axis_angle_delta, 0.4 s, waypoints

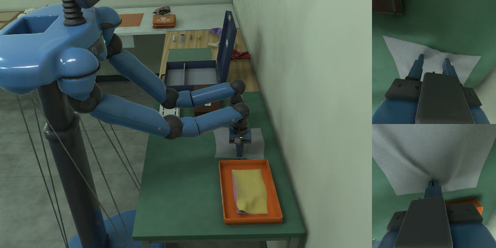R 629 49 13, 1 0 -100, 100 -5 1, 2. L 633 238 25, 0 0 -100, 100 -6 0, 50. Base. Camera 453 -1264 1070, -4 83 -56, 100 1 -5

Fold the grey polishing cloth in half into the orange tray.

right position: 0.0 -0.2 -0.4; rotation: -0.80 0.60 -0.08 0.2; gripper: 0.3
left position: 0.4 0.0 -0.9; rotation: 0.15 0.99 0.04 0.1
base: 0.0 0.0 0.0
